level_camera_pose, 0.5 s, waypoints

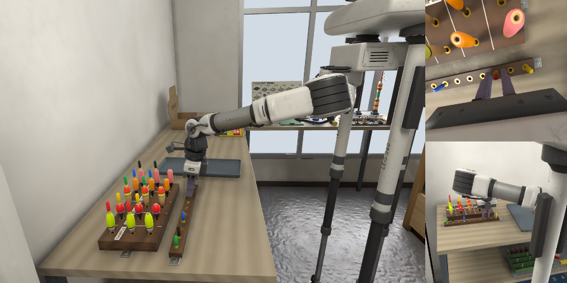R -84 417 719, -17 99 1, 7 1 100, 21. Base. Camera 457, -1 32 95, 100 2 0
R479604430483599501507501600021 B500500500

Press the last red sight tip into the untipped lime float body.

R479603430483599500506501600000 B499500500
